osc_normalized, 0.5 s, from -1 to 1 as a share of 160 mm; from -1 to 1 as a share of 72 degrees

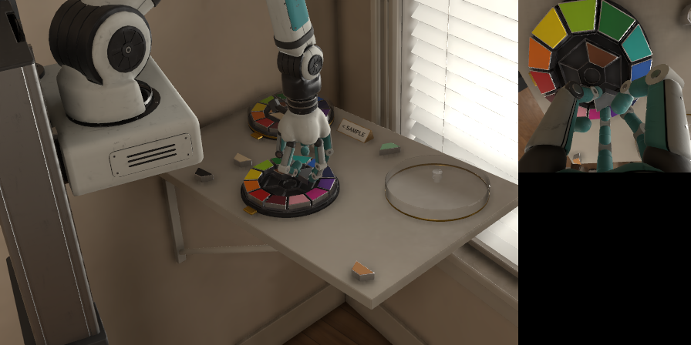R 452 190 50, 0 0 -100, 76 -65 0, 22, tips 0 -20 146, 26 -9 108, 11 15 148, -10 15 147, -25 -9 108. Base. Camera -103 -1139 956, 27 80 -53, 93 -37 -8

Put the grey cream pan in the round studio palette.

[-0.004, 0.000, -0.093, 0.000, 0.000, 0.000, 0.91, 0.000, 0.000, 0.000, 0.000, 0.000, 0.000, 0.000, 0.000, 0.000, 0.000, 0.000, 0.000, 0.000, 0.000, 0.000, 0.000, 0.000, 0.000]
